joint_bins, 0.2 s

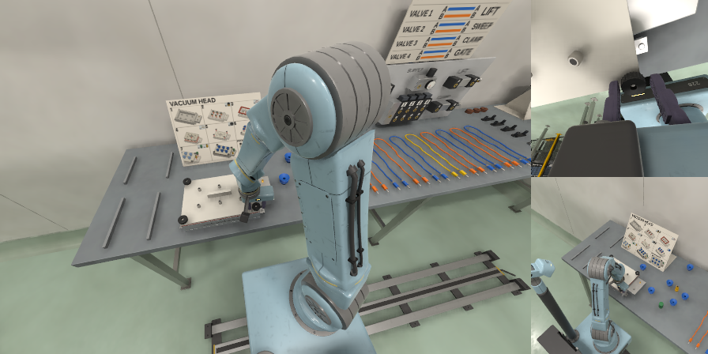R joints -30 15 -4 135 -6 34 20, 363 147 77, 0 0 -100, -9 -100 0, 39. Torso joints 499. Base. Camera 16 168 624, 65 -14 -75, -21 -98 0

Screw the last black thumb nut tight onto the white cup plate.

145 125 148 132 118 126 58 138 128 128 128 128
